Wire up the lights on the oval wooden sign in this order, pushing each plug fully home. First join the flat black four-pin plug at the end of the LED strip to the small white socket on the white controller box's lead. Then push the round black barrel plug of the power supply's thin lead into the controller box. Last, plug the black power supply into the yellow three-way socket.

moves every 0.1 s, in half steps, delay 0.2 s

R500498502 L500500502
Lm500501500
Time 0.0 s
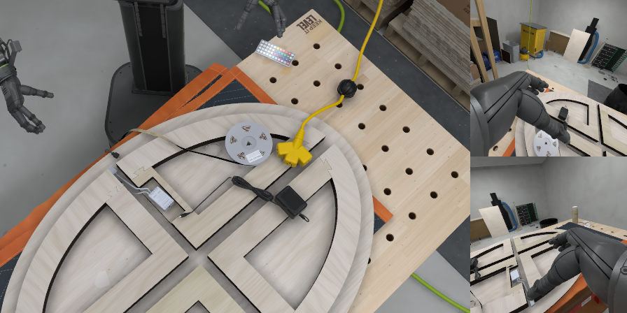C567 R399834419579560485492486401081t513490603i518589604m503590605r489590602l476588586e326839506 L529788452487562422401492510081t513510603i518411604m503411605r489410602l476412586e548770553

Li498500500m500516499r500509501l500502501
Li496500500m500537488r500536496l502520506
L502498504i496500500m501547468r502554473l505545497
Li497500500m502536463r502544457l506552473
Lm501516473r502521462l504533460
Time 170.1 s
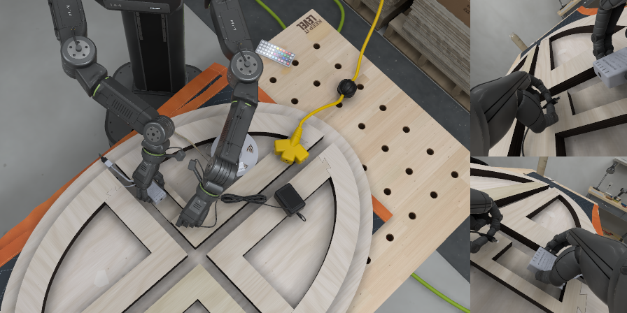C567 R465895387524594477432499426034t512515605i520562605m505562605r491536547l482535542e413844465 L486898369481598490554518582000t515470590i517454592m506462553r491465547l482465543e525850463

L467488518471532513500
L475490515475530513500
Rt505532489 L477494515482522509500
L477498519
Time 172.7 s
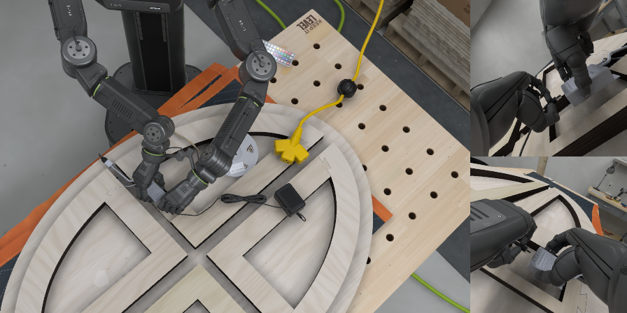C567 R465895387524594477432499426034t513515605i520562605m506562605r491536547l482535542e413844465 L474896376467590471566544561000t517470590i517454592m506462553r491464547l482465543e535858469

hold
hold
Rt504533489
hold
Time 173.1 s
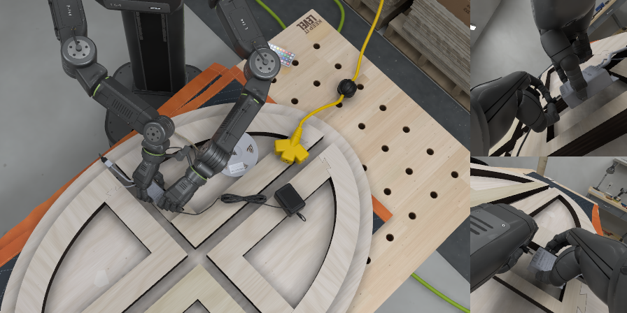C567 R465895387524594477432499426034t512515605i520562605m506562605r491536547l482535542e413844465 L473896377468588465562547563000t517470590i517454592m506462553r491464547l482465543e537857470

L498496504
L498496506498496500500
L498496506496492498500
L498496508496490496500
L500496508496488496500
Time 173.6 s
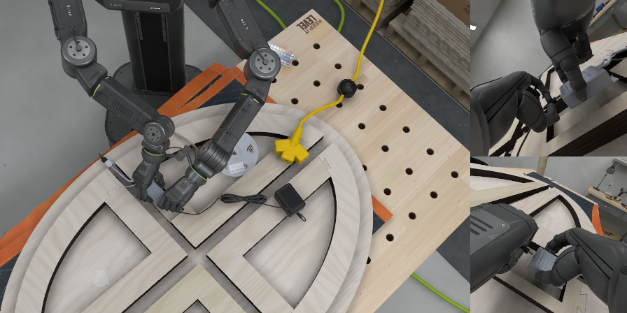C567 R465895387524594477432499426034t512515605i520562605m506562605r491536547l482535542e413844465 L473896377468588465561548563000t517470590i517454592m506462553r491464547l482465543e538857470

L497496512496490496500
L493496514498494498500
L487496515
L485498515
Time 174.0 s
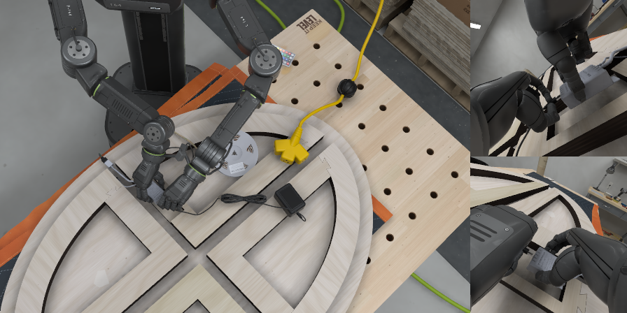C567 R465895387524594477432499426034t512515605i520562605m506562605r491536547l482535542e413844465 L474896377472588461558548566000t517470590i517454592m506462553r491464547l482465543e539850470

L485500515
L483502515
L481500517
Rt505533489 L479500517
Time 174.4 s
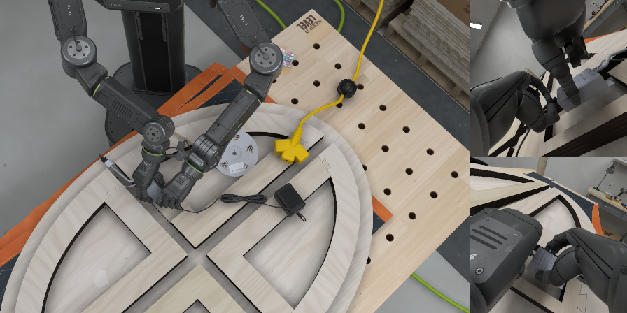C567 R465895387524594477432499426034t512515605i520562605m506562605r491536547l482535542e413844465 L472896379473588460558548566000t517470590i517454592m506462553r491464547l482465543e540849470

L477502517
L475502517
Rt509533489 L477502517
hold
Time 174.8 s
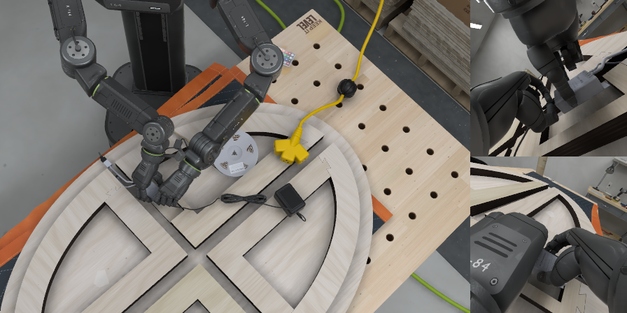C567 R464895387524594477432499427034t509516604i520562605m506562605r491536547l482535542e412844465 L470896380473588460558548566000t516470590i517454592m506462553r491464547l482465543e540851470

Rt512532489m499482493
hold
L488502507
hold
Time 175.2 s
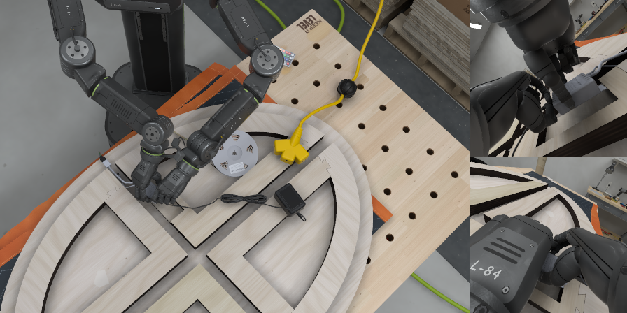C567 R464895387524594477432499427034t508516604i519562605m505563605r491536547l482535542e412844465 L469896381473588460557548566000t513470590i517454592m506462553r491464547l482465543e540853471

Rt512533489
L490500508
L494500504
L500498502
